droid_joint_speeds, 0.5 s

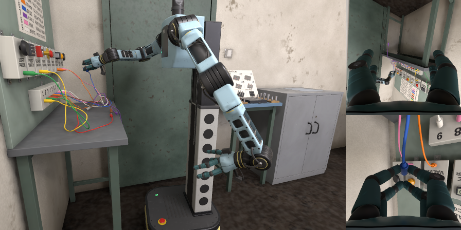R joints 58 65 -72 122 2 -84 1, 573 -341 1089, 82 -46 -33, 49 87 1, 8, tips 19 -10 129, 19 14 130, -19 5 128, -19 -5 128. L joints -14 50 -118 42 67 98 -97, 3 365 724, 64 -67 -39, 68 72 -12, 112, tips 19 66 131, 19 -66 131, -19 -66 131, -19 66 131. Torso joints 761. Base. Camera 290 1053 1101, -20 -95 -24, -98 20 2

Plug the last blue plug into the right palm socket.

[0.04, 0.29, 0.19, -0.18, 0.47, 0.31, -0.23, 1.00, 0.000, 0.000, 0.000, 0.000, 0.000, 0.000, 0.000, 0.000, 0.000, 0.000, 0.000, 0.000, 0.00, 0.00, 0.00, 0.00, 0.00, 0.00, 0.00, 0.00, 0.000, 0.000, 0.000, 0.000, 0.000, 0.000, 0.000, 0.000, 0.000, 0.000, 0.000, 0.000, 0.000, 0.000, 0.000, 0.000]
